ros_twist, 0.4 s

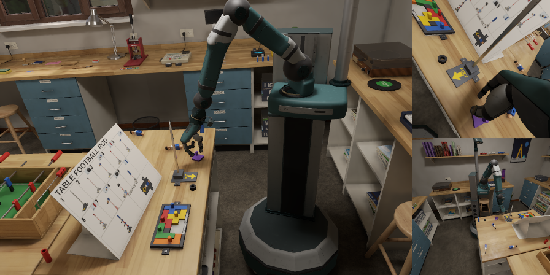R 301 -383 874, -14 23 -96, 50 -82 -27, 11, tips 15 28 125, 16 65 125, 6 44 74. Base. Camera 1312 106 1608, -79 -34 -51, -34 93 -9

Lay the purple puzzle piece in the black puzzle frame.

twist: {linear: {x: -0.121, y: -0.057, z: -0.050}, angular: {x: 0.12, y: 0.02, z: -0.35}}
gripper: {position: 0.011}
thumb: {thumb_x: 0.000, thumb_y: 0.000, thumb_z: 0.000}
index: {index_x: 0.000, index_y: 0.000, index_z: 0.000}
middle: {middle_x: 0.000, middle_y: 0.000, middle_z: 0.000}
cmd_vel: {linear: {x: 0.000, y: 0.000}, angular: {z: 0.000}}
